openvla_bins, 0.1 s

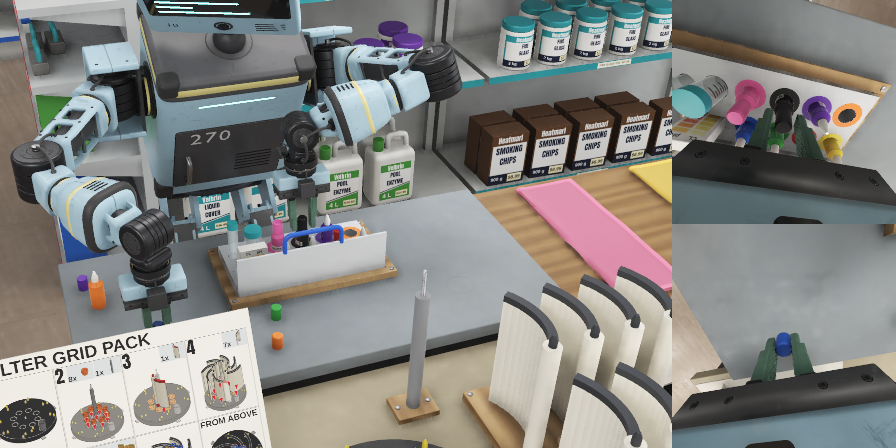R -323 191 1640, -2 83 55, 94 -18 30, 20. L -71 -3 1922, 1 88 47, 94 -17 30, 31. Base. Camera 1142, 2 -83 -55

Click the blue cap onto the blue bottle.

136 116 135 128 128 128 32 129 124 125 128 128 128 103 128 128 128
